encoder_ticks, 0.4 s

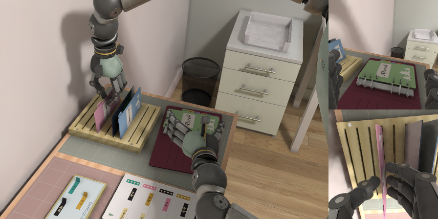R joints 101 12 -125 60 -67 25 -35, 663 -160 103, 0 -1 -100, -100 9 0, 9, tips 0 -14 145, 23 12 146, 0 12 147, -23 12 147. L joints -10 11 -17 117 -58 -10 101, 387 -97 110, 26 -95 -15, -96 -25 -8, 126, tips 0 76 145, 23 -74 147, 0 -74 147, -23 -74 147. Torso joints 736. Base. Camera 352 633 747, 13 -76 -63, -98 -21 6
3195,2188,629,2735,1291,2327,1652,9,0,-14,145,23,12,146,0,12,147,-23,12,147,1940,2178,1858,3374,1390,1936,3203,126,0,76,145,23,-74,147,0,-74,147,-23,-74,147,736,0,0,2048

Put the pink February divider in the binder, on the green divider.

3195,2188,630,2735,1291,2327,1652,0,0,-11,145,23,8,146,0,7,147,-23,6,147,1940,2178,1858,3374,1390,1937,3203,126,0,76,145,23,-74,147,0,-74,147,-23,-74,147,736,0,0,2048
